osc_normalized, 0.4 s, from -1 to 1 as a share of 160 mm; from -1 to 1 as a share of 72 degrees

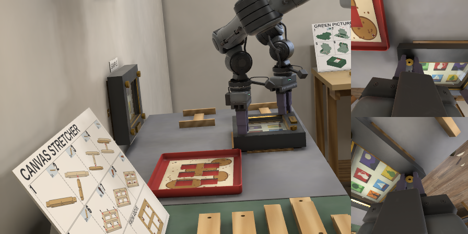R 254 -249 948, 0 0 -100, -63 -78 0, 21. L 405 -26 948, 0 0 -100, -19 -98 0, 20. Base. Camera 431 1523 1349, 11 -97 -22, -99 -9 -10

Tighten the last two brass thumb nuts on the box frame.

[0.000, 0.000, 0.000, 0.000, 0.000, -0.590, 1.00, 0.000, 0.000, 0.000, 0.000, 0.000, -0.590, 1.00, 0.000, 0.000, 0.000]
